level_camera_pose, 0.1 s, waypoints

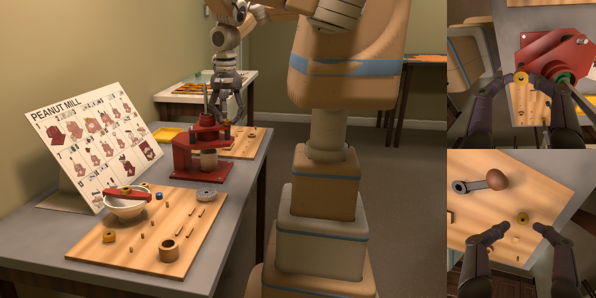R -10 412 1380, -1 100 0, -12 0 99, 39, tips 0 -28 146, 0 28 147. L 4 296 984, 0 100 0, -97 0 26, 21, tips 0 18 146, 0 -19 146. Base. Camera 478, -1 37 93, 100 2 0
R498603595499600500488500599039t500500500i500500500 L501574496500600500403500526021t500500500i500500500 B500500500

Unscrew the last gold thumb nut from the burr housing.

R498603595499600500488500599040i500501500 L501574496500600500410500457006t500487495i500521492
